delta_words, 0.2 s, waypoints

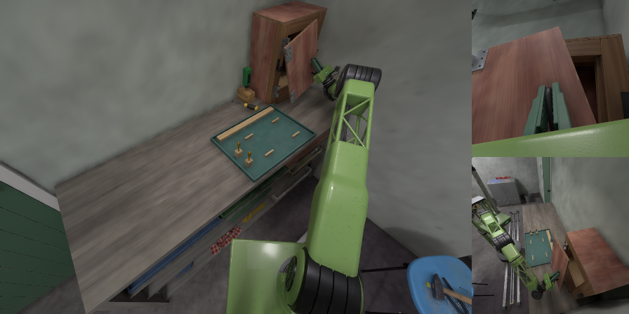R 444 486 1114, -65 -63 43, 70 -27 66, 10. Base. Camera 785, 0 78 62, 100 0 0

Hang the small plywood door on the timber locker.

R right 20 down 25 away 29 tipnear 3 cw 2 tipleft 8 close 10 B500500500
